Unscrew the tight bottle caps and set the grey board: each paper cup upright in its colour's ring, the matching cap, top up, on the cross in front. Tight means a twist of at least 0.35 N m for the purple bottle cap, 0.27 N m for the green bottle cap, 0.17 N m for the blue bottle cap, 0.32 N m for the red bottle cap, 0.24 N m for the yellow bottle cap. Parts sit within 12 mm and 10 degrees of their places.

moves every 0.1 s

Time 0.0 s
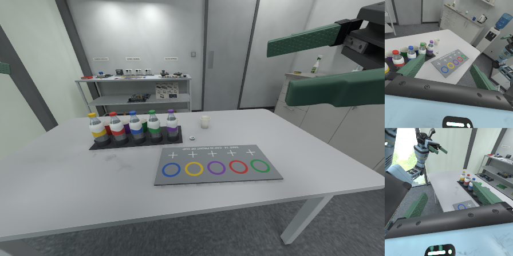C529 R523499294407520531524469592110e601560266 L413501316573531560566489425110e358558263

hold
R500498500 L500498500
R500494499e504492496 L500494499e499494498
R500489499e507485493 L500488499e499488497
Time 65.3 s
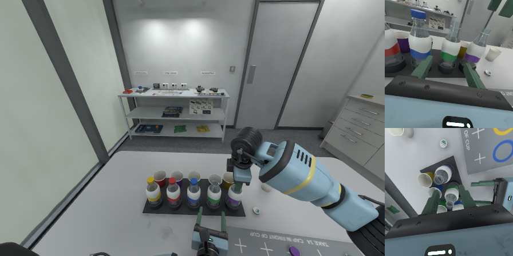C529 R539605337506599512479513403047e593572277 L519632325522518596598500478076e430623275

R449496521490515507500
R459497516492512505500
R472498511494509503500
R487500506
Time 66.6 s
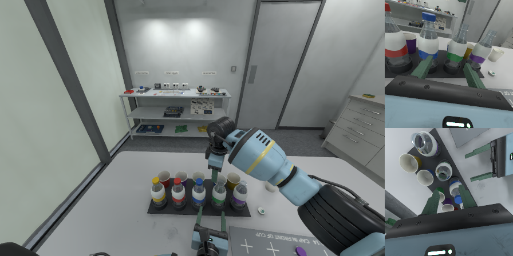C529 R523604344500600500463500407047e571567286 L519632325522518596598500478076e430623275

B494531500
B494528500
B495524500
B496518500
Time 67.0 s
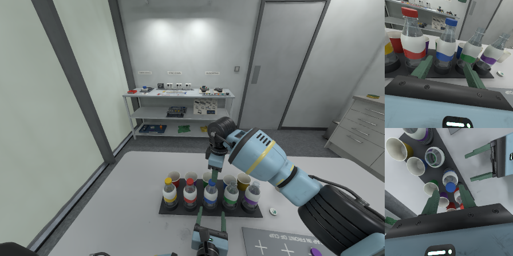C529 R524604344500600500463500407047e571567285 L519632325522518596598500478076e431623275

B498510500
hold
hold
hold
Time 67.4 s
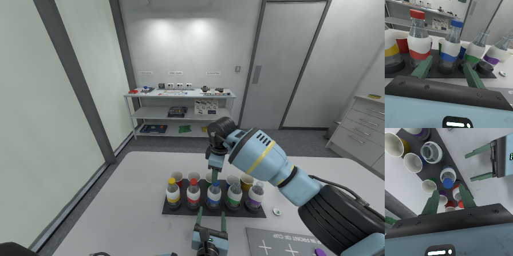C529 R524604344500600500463500407047e571567285 L519632325522518596598500478076e430623275

hold
hold
hold
hold
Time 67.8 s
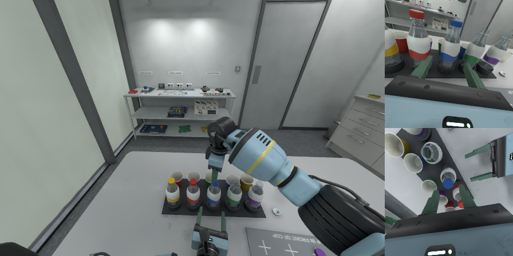C529 R524604344500600500463500407047e571567286 L519632325522518596598500478076e430623275

R501505500 L503501511
R501510500 L505502523
R501515500 L507503530
R501517501 L508504532500501500497
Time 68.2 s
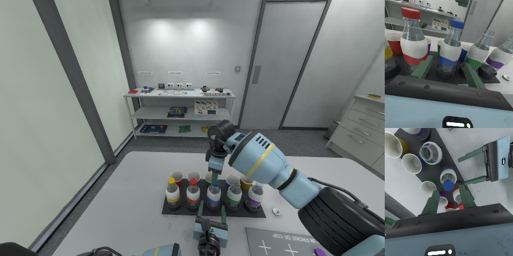C529 R524607344500600500463500407047e571569285 L521633333521517596598500478076e432621278

R501516500 L507504530
R501513500 L506505526
R500511500 L505504523
R500509500 L504503519500500500482
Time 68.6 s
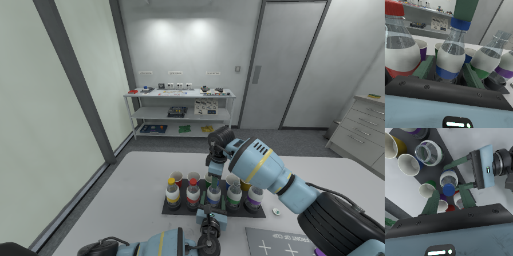C529 R524613344500600500463500407047e571572284 L523635344522517596597500477073e435619282

R500506499 L503502511
hold
hold
L499501500499500500495
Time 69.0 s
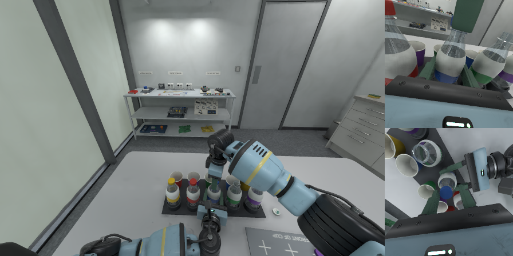C529 R524615344500600500463500407047e571573284 L524635348522517596597500477056e437618283

hold
R500499501500500500460 L500501500500500500493
R500499501500500500460
R499500500500500501462 L500501501
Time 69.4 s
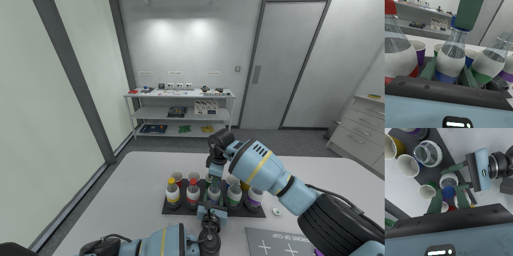C529 R525615344500600500463500407031e571572284 L524635348522517596597500477053e436618283

R498500499
R498500499500497500500
R498500499500485500500
R498500499499471501500
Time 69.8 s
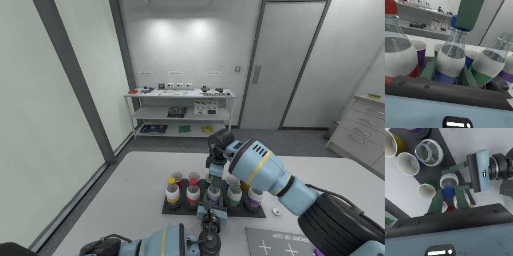C529 R525615344501600501470501405029e572572284 L524635348522517596598500478053e437618283

R498500499499457501500
R498500499499447501500
R498500498499442501500
R498500498499442501500
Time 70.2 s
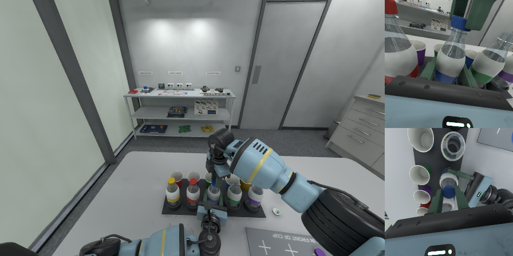C529 R525615345501600501540501408029e573569285 L524635348522517596597500478053e436618283

R498500497498442501500
R498500497498442501500
R499500497498442500500
R499500498498442500500
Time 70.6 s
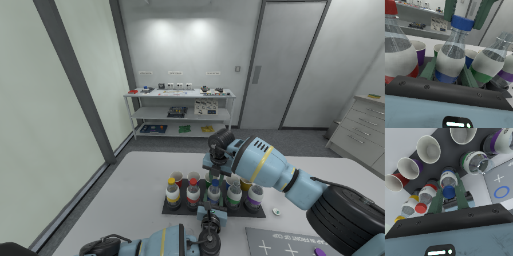C529 R524615344500600502595500470029e575566285 L524635347523516596597500477053e436618283

R500500498498442500500
R500500498498443500500
R500500497498442500500
R500500498498442500500
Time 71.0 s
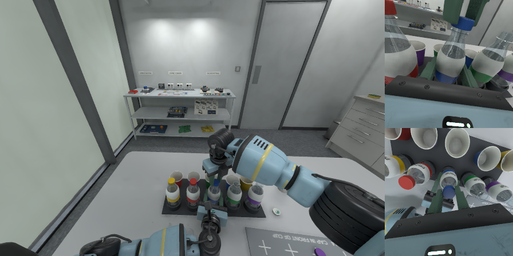C529 R524614344500600502586499551029e575564286 L524635347523517596597500477053e436618283

R500500498498442500500
R501500498498443500500
R501500498498443500500
R501500498498443499500
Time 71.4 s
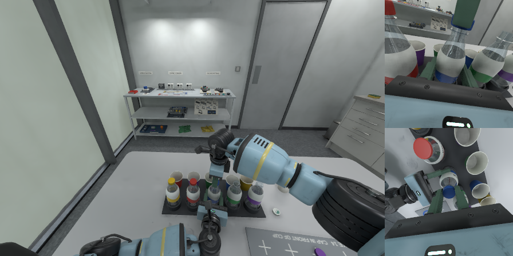C529 R524614344499600502519498598029e576562286 L525635348523517596597501477053e437618283

R501500498498442499500
R501500498497442499500
R501500499497442499500
R501500499498443500500
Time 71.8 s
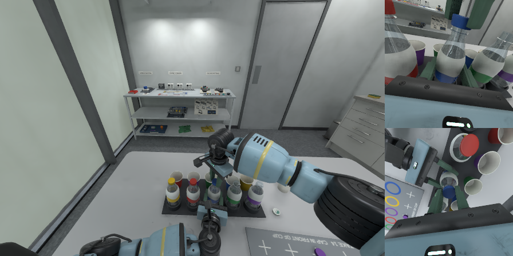C529 R524614344500600502438498579029e576560286 L524635348523518596597500477053e436618283

R502500498498443500500
R501500498498443499500
R501500499499443499500
R500500499499445499500
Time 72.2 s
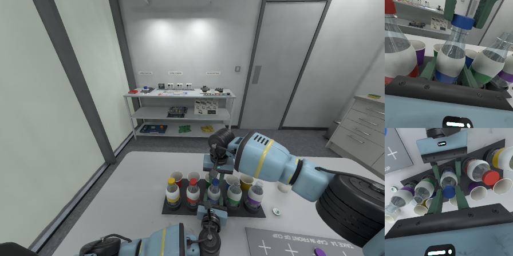C529 R524614344499600501400499506029e576558286 L524635348523517596597499477053e436618283

R500500500499453499500
R500500500499463499511
R500500500499479499500
R500500500
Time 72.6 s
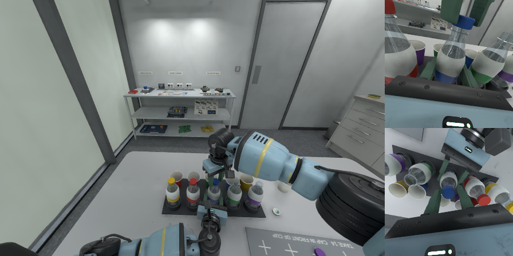C529 R524614344500600500411500453040e576558286 L524635348523518596597499477053e436618283

R500500500500499500500
R500500500500502500500
R501501501500515500500
R500501501500529500500e500505499
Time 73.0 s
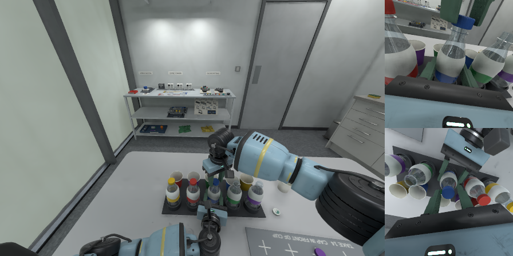C529 R524614344500600500408500460040e576558286 L524635348523518596597500477053e436618283

R500500500500544500500
R500500500500553500500
R500500500500557499500
R500501500500559499500
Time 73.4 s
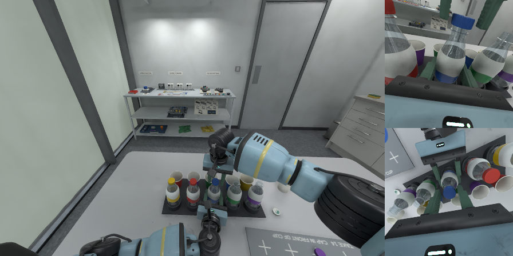C529 R524614344500600500405500532040e575559286 L524635348523518596597500477053e436618283

R500500501500559500500
R500500501500559500500
R500500500500559499500
R500501500500558499500
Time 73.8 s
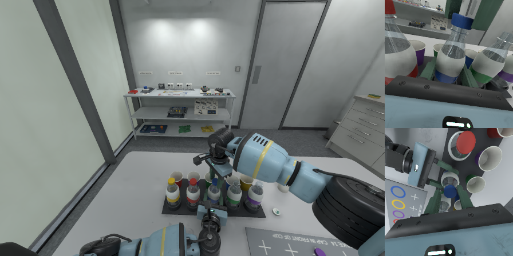C529 R524614344500600500465500594040e575560286 L524635348523518596597500477053e436618283

R500500501501558500500
R500500500501559500500
R500500500500559500500e499507499
R500501501500558499500
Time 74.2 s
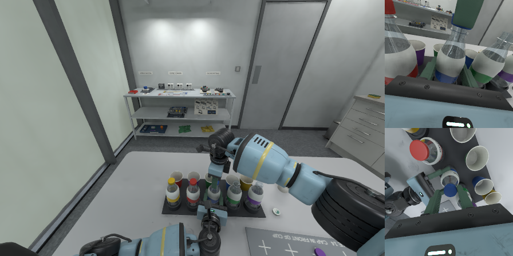C529 R524614344500600500549500587040e575563286 L524635348523518596597500477053e436618283

R500501500500558499500
R500500500500559500500
R500500500500559500500
R500500501500558499500
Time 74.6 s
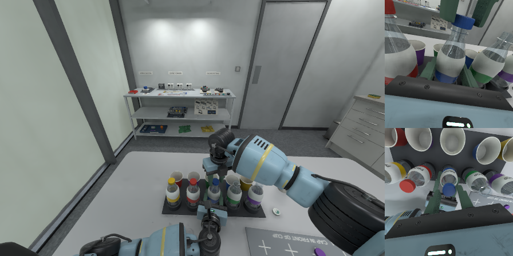C529 R524614344500600500598500519040e575565286 L524635348523518596597500477053e436618283

R499500500500558499500
R499500500500559500500
R500500500500559500500
R500500500500558499500
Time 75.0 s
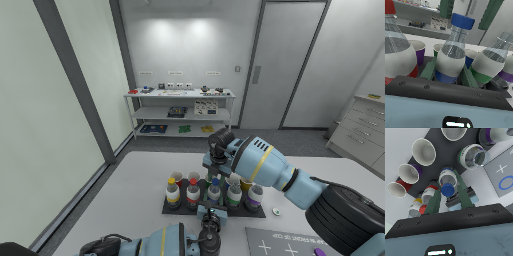C529 R524614344499600500577500437040e574567285 L524635348523518596597500477053e436618283

R500500501500558499500e496509499
R500501501500558500500
R500501500500559500500
R500499501500557499500
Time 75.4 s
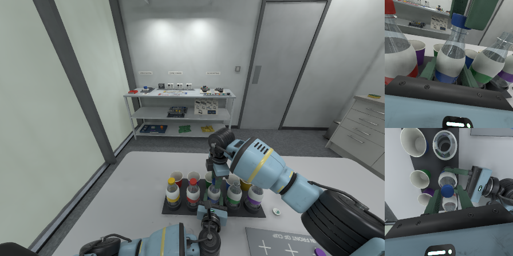C529 R524614344499600500502500400040e573570284 L524635348523518596597500477053e436618283

R500500500500549499500
R500501500500538499500
R500501500500521500500
R500500500500507500500
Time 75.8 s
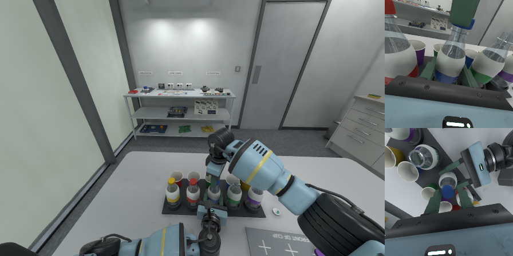C529 R524614344500600500448500414040e571572284 L524635348523518596597499477053e436618283

hold
hold
R500501501500500500460
hold
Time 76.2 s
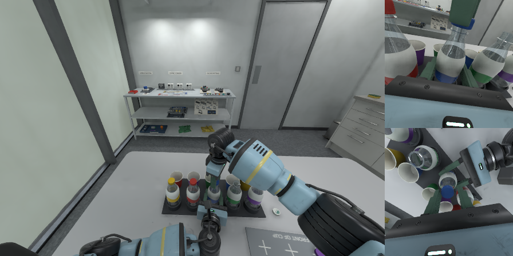C529 R524614344500600500447500415039e571572284 L524635348523518596597499477053e436618283

hold
hold
R499500499500497500500
R499500499499485500500
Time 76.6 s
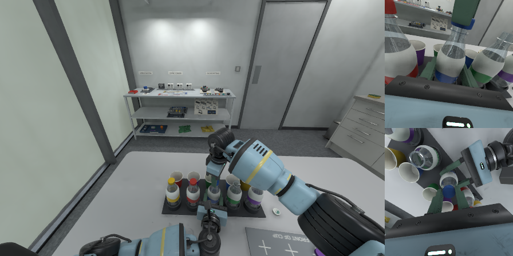C529 R524614344500600501448501414030e572572284 L524635348523517596597499477053e436618283

R499500499499470501500
R499500499499456501500
R499500499499446501500
R499500499499441501500
